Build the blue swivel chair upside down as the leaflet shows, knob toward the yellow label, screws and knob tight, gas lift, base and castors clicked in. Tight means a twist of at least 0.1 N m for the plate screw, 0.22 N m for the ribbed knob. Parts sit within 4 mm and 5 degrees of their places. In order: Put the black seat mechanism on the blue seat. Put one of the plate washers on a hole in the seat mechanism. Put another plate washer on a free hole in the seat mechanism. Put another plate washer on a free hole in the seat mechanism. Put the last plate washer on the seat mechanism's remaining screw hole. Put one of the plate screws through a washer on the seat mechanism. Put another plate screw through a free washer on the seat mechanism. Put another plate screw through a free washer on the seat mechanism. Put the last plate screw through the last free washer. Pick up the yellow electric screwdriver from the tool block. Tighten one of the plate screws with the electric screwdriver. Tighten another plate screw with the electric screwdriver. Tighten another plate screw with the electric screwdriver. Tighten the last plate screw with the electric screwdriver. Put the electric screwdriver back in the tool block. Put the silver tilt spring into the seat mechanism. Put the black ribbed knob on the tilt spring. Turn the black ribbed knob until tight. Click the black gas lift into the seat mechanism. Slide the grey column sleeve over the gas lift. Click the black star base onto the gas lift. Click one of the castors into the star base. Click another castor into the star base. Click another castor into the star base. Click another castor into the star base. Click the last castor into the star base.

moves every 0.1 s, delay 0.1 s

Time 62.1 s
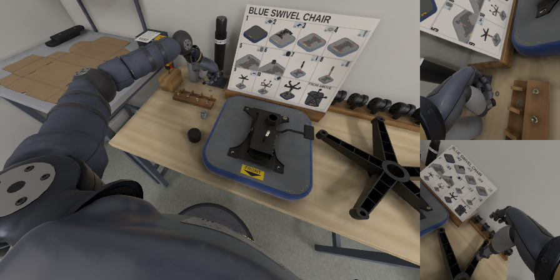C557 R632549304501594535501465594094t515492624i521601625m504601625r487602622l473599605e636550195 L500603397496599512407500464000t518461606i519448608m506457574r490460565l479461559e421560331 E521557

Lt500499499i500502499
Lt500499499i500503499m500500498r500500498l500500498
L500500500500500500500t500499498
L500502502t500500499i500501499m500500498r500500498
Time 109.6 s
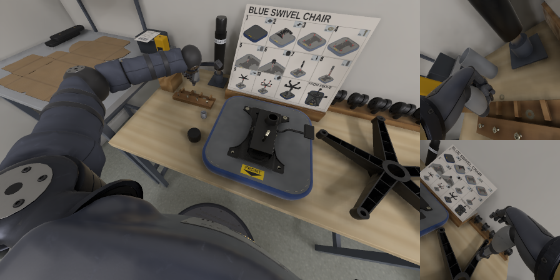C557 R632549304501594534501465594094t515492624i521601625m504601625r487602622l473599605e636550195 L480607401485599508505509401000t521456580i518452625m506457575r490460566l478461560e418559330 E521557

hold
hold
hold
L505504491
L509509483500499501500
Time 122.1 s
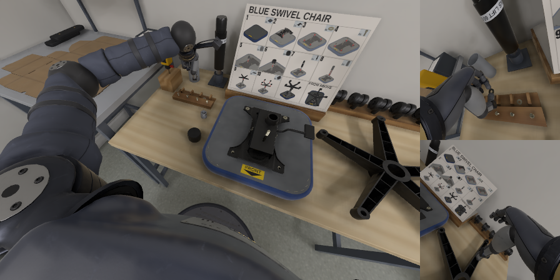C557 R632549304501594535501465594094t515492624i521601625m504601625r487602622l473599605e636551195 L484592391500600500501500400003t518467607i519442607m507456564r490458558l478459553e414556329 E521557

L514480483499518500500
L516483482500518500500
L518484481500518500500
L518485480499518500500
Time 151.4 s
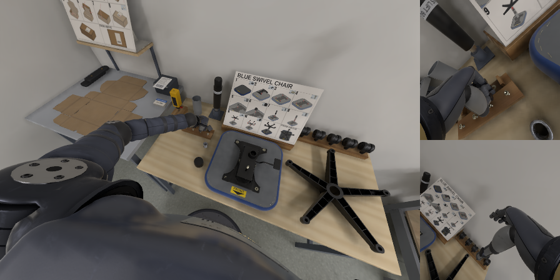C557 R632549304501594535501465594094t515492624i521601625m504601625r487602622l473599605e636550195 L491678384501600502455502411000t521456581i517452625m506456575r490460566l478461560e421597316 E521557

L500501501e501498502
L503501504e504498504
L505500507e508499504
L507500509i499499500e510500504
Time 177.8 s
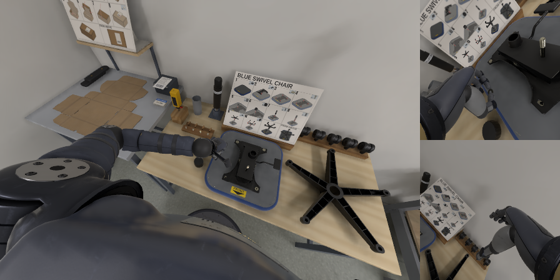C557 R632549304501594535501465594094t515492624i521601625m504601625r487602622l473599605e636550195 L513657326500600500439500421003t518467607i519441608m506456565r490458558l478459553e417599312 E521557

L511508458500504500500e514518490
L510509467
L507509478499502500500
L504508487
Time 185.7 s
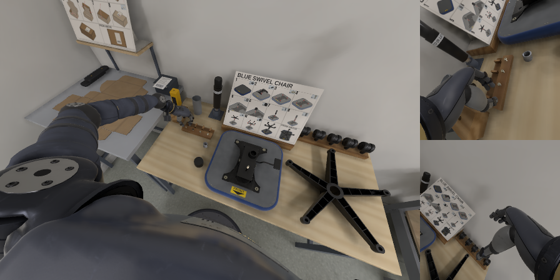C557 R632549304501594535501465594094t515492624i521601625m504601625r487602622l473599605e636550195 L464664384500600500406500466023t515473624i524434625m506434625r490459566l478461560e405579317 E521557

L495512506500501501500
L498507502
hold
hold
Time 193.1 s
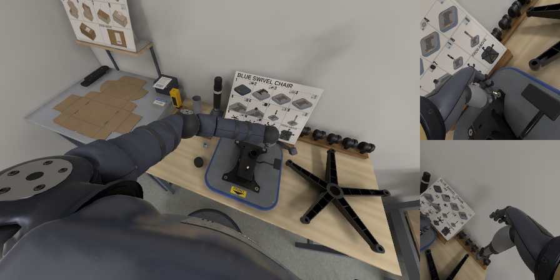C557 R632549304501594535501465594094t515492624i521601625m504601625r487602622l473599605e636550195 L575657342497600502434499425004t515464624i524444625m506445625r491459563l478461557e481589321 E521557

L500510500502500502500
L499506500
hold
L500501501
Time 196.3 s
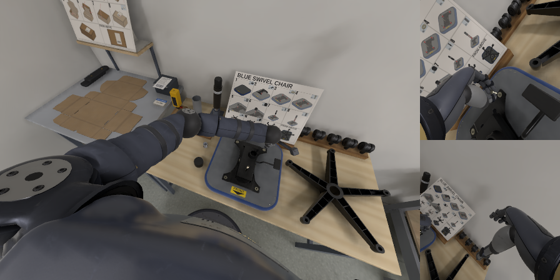C557 R632549304501594535501465594094t515492624i521601625m504601625r487602622l473599605e636550195 L575656342495600503434499425004t515464624i524444625m506445625r491459563l478461557e482588321 E521557

L499510502495500500500
L499511502496500500500
L500509501497500499500
hold
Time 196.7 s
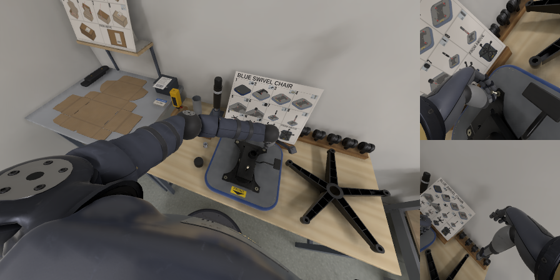C557 R632549304501594535501465594094t515492624i521601625m504601625r487602622l473599605e636550195 L575660342495600497434495425004t515464624i524444625m506445625r491459563l478461557e482589320 E521557

L499501499500500500500
hold
L500500500
hold
L500500500
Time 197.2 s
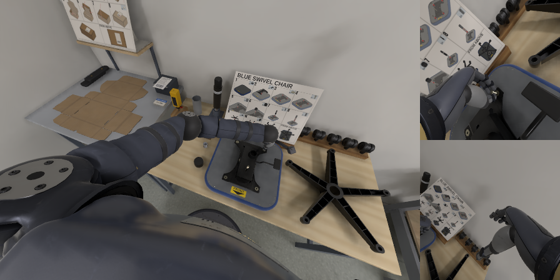C557 R632549304501594535501465594094t515492624i521601625m504601625r487602622l473599605e636550195 L575660342495600497434494425004t515464624i524444625m506445625r491459563l478461557e482590320 E521557

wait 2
L500500500
L500501500
L501503500
L500504500
L500504499
L500503500
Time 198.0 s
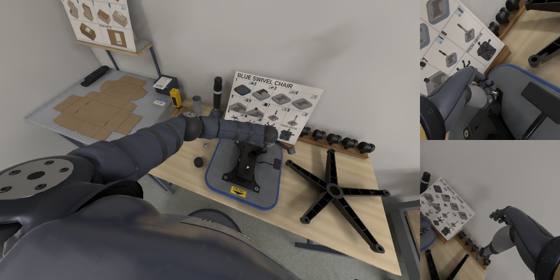C557 R632549304501594535501465594094t515492624i521601625m504601625r487602622l473599605e636550195 L575662342495600496434494425004t515464624i524444625m506445625r491459563l478461557e483590319 E521557

hold
hold
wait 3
L499502500
L499504500
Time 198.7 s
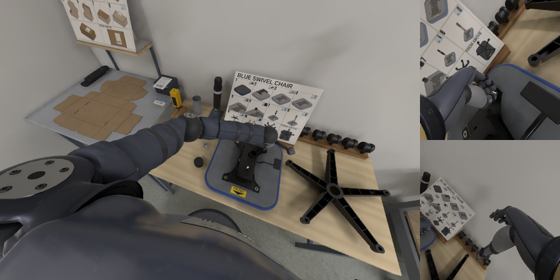C557 R632549304501594535501465594094t515492624i521601625m504601625r487602622l473599605e636550195 L575662342495600497434494425004t515464624i524444625m506445625r491459563l478461557e483591319 E521557

L500505500
L500504500
L500503499t500498500i500501500
Lt500500501i500499500m500498500r499500502l500500502
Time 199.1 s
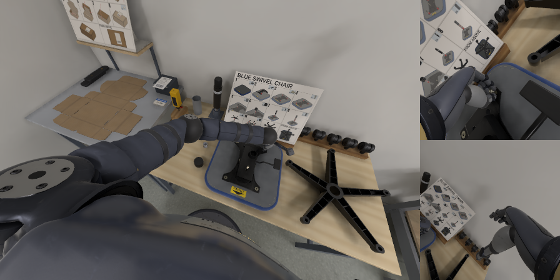C557 R632549304501594535501465594094t515492624i521601625m504601625r487602622l473599605e636550195 L575664342495600497434494425002t515462624i523445625m506446625r491459563l478461557e483591318 E521557

L500500500
Lr500500502
Lr500500502l501500501
Lt500500499
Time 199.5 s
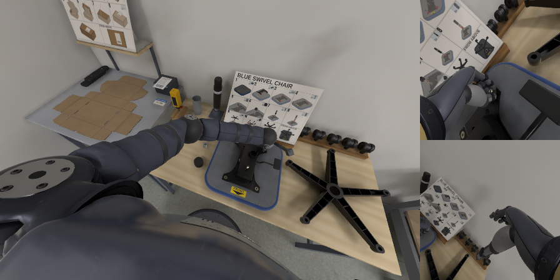C557 R632549304501594535501465594094t515492624i521601625m504601625r487602622l473599605e636550195 L575664342495600497434494425003t515462625i523444625m506444625r490459565l478461559e483592318 E521557

Lt500507499i500493500m500493500
hold
hold
hold
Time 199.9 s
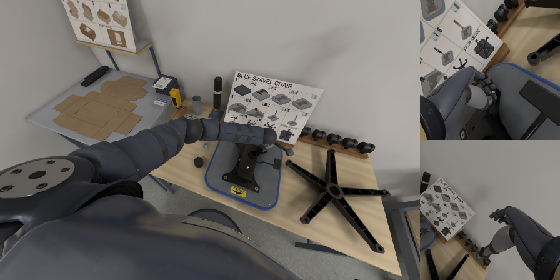C557 R632549304501594535501465594094t515492624i521601625m504601625r487602622l473599605e636550195 L575664342495600497434494425013t515467624i523439625m506439625r490459566l479461559e483592318 E521557

hold
hold
hold
hold
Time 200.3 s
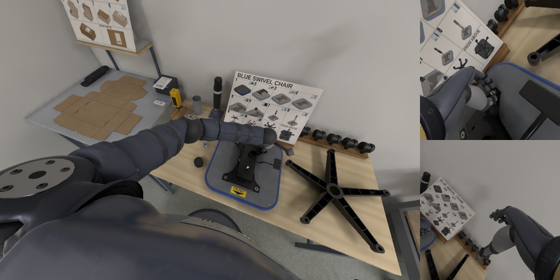C557 R632549304501594535501465594094t515492624i521601625m504601625r487602622l473599605e636550195 L575664342495600497434494425017t515469624i523437625m506437625r490459566l479461559e483592318 E521557

L500499498
L500499497
L499499497499500500500
L499498497
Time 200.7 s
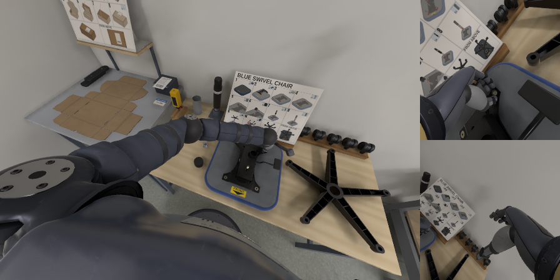C557 R632549304501594535501465594094t515492624i521601625m504601625r487602622l473599605e636550195 L575664342495600497434494425017t515469624i523437625m506437625r490459566l479461559e483592318 E521557

L500497498
hold
L500498499
hold
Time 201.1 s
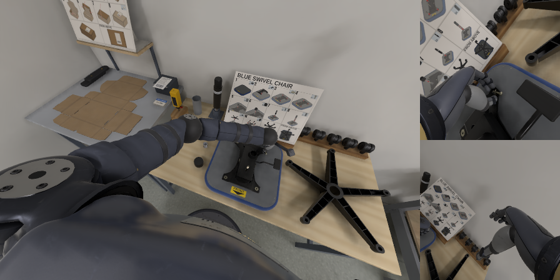C557 R632549304501594535501465594094t515492624i521601625m504601625r487602622l473599605e636550195 L575663341495600496434494425017t515469624i523437625m506437625r490459566l479461559e483592318 E521557

hold
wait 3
L500497500
L500494500
L500487500
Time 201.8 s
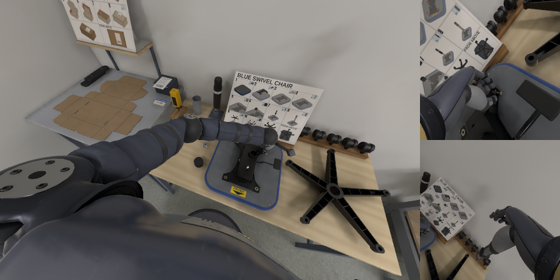C557 R632549304501594535501465594094t515492624i521601625m504601625r487602622l473599605e636550195 L575663341495600496434494425017t515469624i523437625m506437625r490459566l479461559e483591319 E521557

L500482500e497490508
L499482500e497489508
L499487501
L500492501
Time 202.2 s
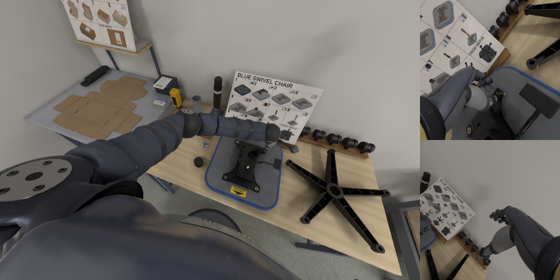C557 R632549304501594535501465594094t515492624i521601625m504601625r487602622l473599605e636550195 L575656341496600496434494425017t515469624i523437625m506437625r490459566l479461559e482588321 E521557

hold
L500500499
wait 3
Lt500501501i500498501
Lt499510502i499488503m500506496
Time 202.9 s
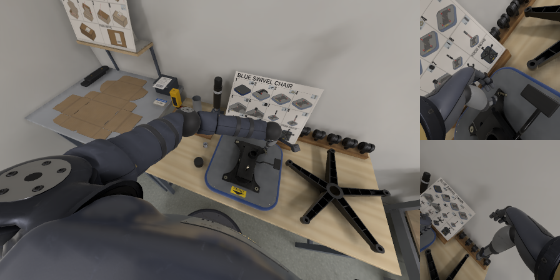C557 R632549304501594535501465594094t515492624i521601625m504601625r487602622l473599605e636550195 L575654341495600496434494425017t515469624i523437625m506437625r490459566l479461559e481587322 E521557

Lt499525502i497473502m499518477
Lt500536500i496465499m499517462
Lt501532497i494471496m500509461
Li494485496m501503477
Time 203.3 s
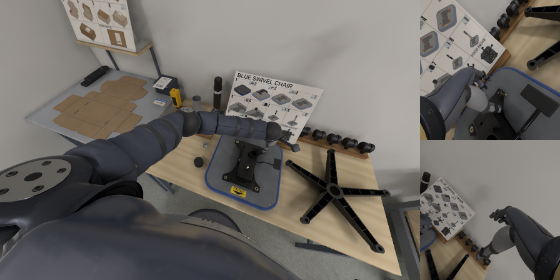C557 R632549304501594535501465594094t515492624i521601625m504601625r487602622l473599605e636550195 L575654341495600496434494425054t514500626i520404627m505456593r490459566l479461559e481587322 E521557

hold
Lm501500495
hold
L500499500500501500500t500492501i500508501
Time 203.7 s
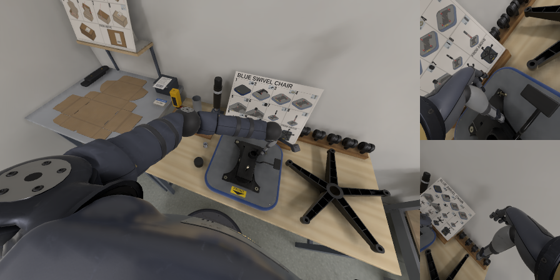C557 R632549304501594535501465594094t515492624i521601625m504601625r487602622l473599605e636550195 L575654341495600496434494425071t515512623i515395624m506457576r490459566l479461559e481587322 E521557

L500499500501502500500t500489501i500511501m500500499
L500499499502503501500t500486501i500513501
L500499498502504502500t500488500i500513500
L501498498503506503500t500488500i500513500
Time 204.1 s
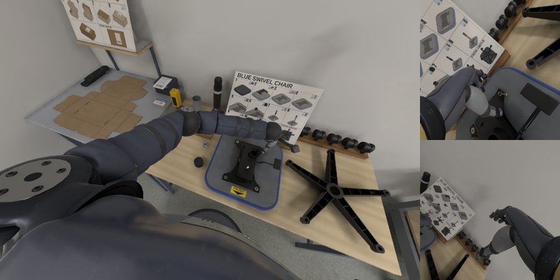C557 R632549304501594535501465594094t515492624i521601625m504601625r487602622l473599605e636550195 L575654340494600498431494428051t515499625i515408625m506456574r490459566l479461559e481587322 E521557

L501498497504507503500t500487500i500512500
L501498497505509503500t500488500i500512500
L501498497506510504500t500490500i500512500
L500499496506511504500t500491500i500512500
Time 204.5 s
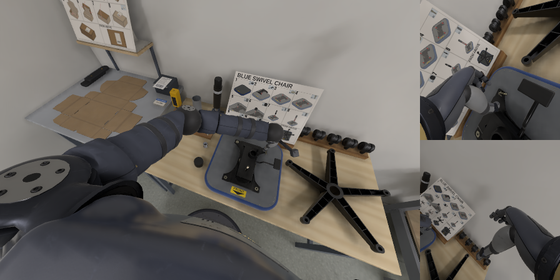C557 R632549304501594535501465594094t515492624i521601625m504601625r487602622l473599605e636550195 L575653340490599505423495436028t515483625i515425625m506456574r490459566l479461559e482586322 E521557

L500500495506511504500t500491500i500505500
L501500496507511503500t500491500i500505500
L502500495507511503500t500499499i500504499m500500499r500500499
L501500495507511503500t500500499i500506499m500500498r500500498l500500499
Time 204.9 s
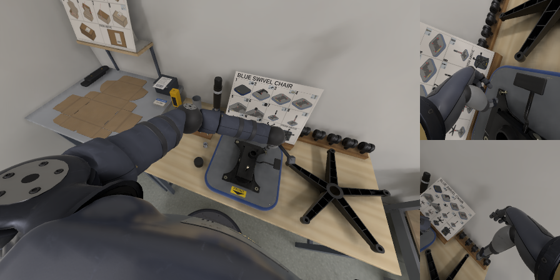C557 R632549304501594535501465594094t515492624i521601625m504601625r487602622l473599605e636550195 L576653338486597517414496449013t515473625i515434625m506456574r490459566l479461559e483584323 E521557

L501501496507511502500t500499500i500501500m499500500r500501500l500500501
L500501496507511502500t500496500i500501500m500500499r500500499l500500499e500495503
L500502496507511502500m500500499r500500499e500496502
L501502497507511501500t500498500i500499500m500500501r500500501l500500501e499496502
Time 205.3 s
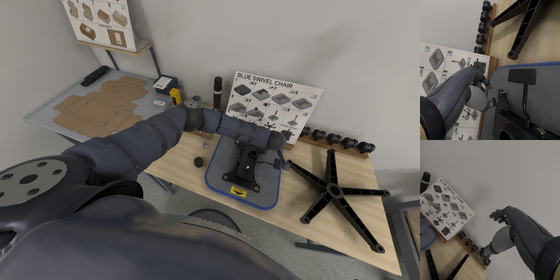C557 R632549304501594535501465594094t515492624i521601625m504601625r487602622l473599605e636550195 L576653337486594530407498464010t515471624i515437625m506456573r490460565l479461559e483582323 E521557

L500503497507510501500t500499500i500501500m500500501r500500501l500500501
L500504497507510501500t500501500i500498500m500500502r500500501
L500505497506510501500t500498500i500502500m500500499r500500499l500500499
L499506498506509500500t499500500i500499500m500500501r500500501l501500500
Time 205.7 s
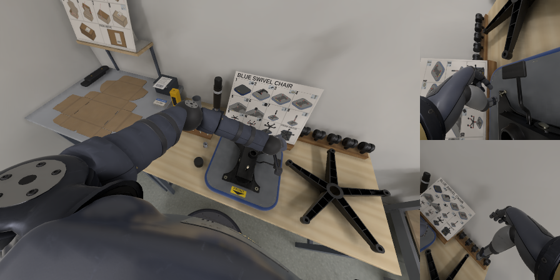C557 R632549304501594535501465594094t515492624i521601625m504601625r487602622l473599605e636550195 L577655336490590542402499479009t515471624i516436625m506457574r490460566l478461559e483582324 E521557

L499506498505507500500r500500501
L499507498504506500500t500501500
L500506499503504500500
L500506500502502500500
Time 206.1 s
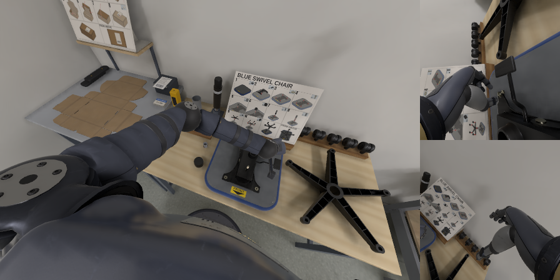C557 R632549304501594535501465594094t515492624i521601625m504601625r487602622l473599605e636550195 L576657335495587549401500489009t515470624i516435625m506457574r490460566l479461559e482583324 E521557

L500505500
L500503500500501500500
hold
L499500500
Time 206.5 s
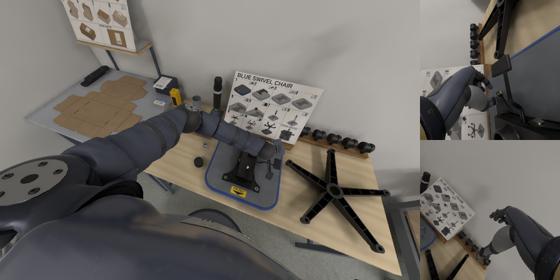C557 R632549304501594535501465594094t515492624i521601625m504601625r487602622l473599605e636550195 L577659335495587550400500491009t515471624i516435625m506457575r490460566l479461559e482584323 E521557

L499500500
hold
hold
L500503500500500499500
L500506499499500497500
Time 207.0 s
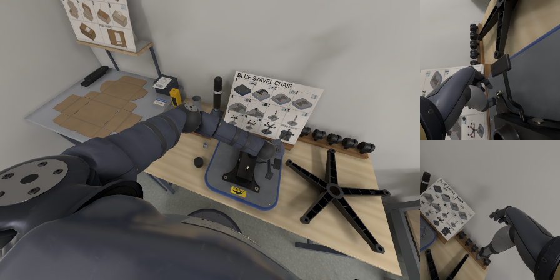C557 R632549304501594535501465594094t515492624i521601625m504601625r487602622l473599605e636550195 L576659335495587550400500491009t515471624i516435625m506457575r490460566l479461559e482584323 E521557

L499509499498500497500
L499511500499500497500
L500511500
L500509500
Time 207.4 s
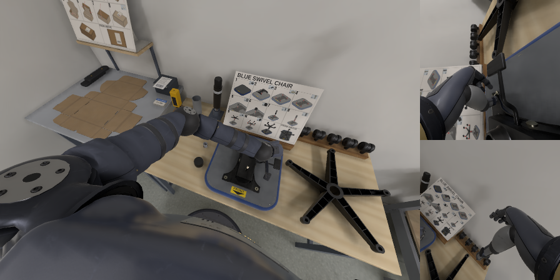C557 R632549304501594535501465594094t515492624i521601625m504601625r487602622l473599605e636550195 L577663335499588548400504491009t515471624i516435625m506457575r490460566l479461559e481587322 E521557

L500507499
L500506500
L500505500
L499505501
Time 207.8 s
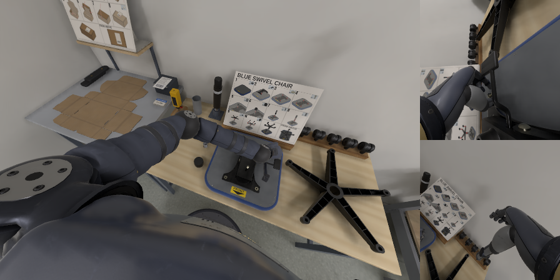C557 R632549304501594535501465594094t515492624i521601625m504601625r487602622l473599605e636550195 L577666335499587548400504491010t514471624i516435625m506457575r490460566l479461559e481590321 E521557

L499505502499500500500
hold
Lt503497500i500501500m500500498r500500498l500500499
Lm500500497l500500498
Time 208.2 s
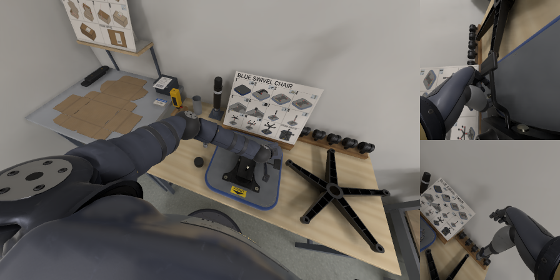C557 R632549304501594535501465594094t515492624i521601625m504601625r487602622l473599605e636550195 L577666335499588548400504491009t512471624i516436625m506457573r490460565l479461559e481590321 E521557

Lr500500497
Li500501500m500500498r500499498l500500498
hold
Li500501500m500500499
L499504502
L499502502m500500499
L499500501
L500499501500500503500
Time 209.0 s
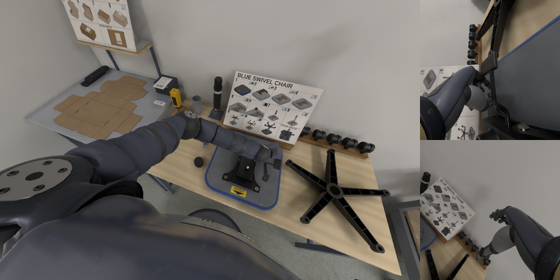C557 R632549304501594535501465594094t515492624i521601625m504601625r487602622l473599605e636550195 L577666335499588548400504491008t513470624i516437625m506456570r490459563l479461557e481590321 E521557

L501499501500500507500t502501500i499499500m500500502r500500502l500500502
L502500500499500510500e513497495
L502500499499500510500m500500502r500500502
L500501499499500506500m500500502r500500502l500500501e506502495
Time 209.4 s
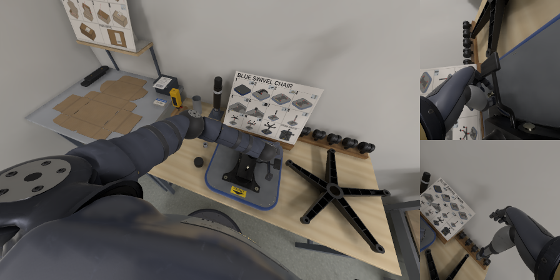C557 R632549304501594535501465594094t515492624i521601625m504601625r487602622l473599605e636550195 L577666335490588547401493491008t515470624i515437625m507456572r490459565l478461558e484588320 E521557

Li500499501r500501501
Lm500500502
hold
Li500499500
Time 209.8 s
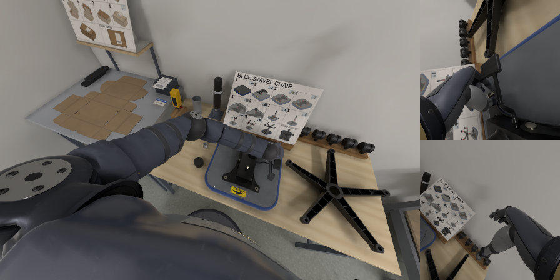C557 R632549304501594535501465594094t515492624i521601625m504601625r487602622l473599605e636550195 L577666335487587547401490491009t515470624i515436625m507457574r490460566l478461559e486588319 E521557

hold
Li500498500
hold
L499502500500500500500
L499502500500500495500e490510500
L498501500500500491500e481518499
hold
L499500500501500498500
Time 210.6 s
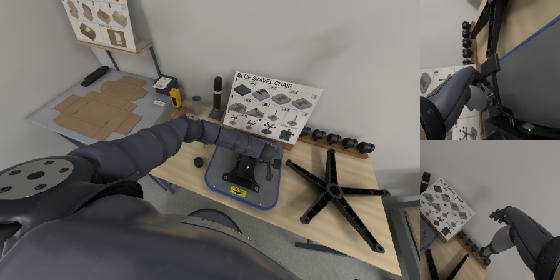C557 R632549304501594535501465594094t515492624i521601625m504601625r487602622l473599605e636550195 L577666335493588547400496491009t515470624i515436625m507456575r490460566l478461559e482592319 E521557

hold
hold
hold
hold
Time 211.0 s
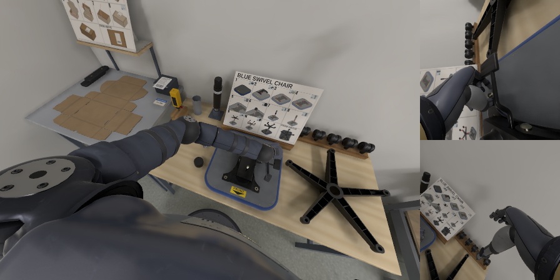C557 R632549304501594535501465594094t515492624i521601625m504601625r487602622l473599605e636550195 L577666335494588548400498491009t515470624i515435625m507456575r490460566l478461559e481593318 E521557

L499500501
hold
hold
Li499500500
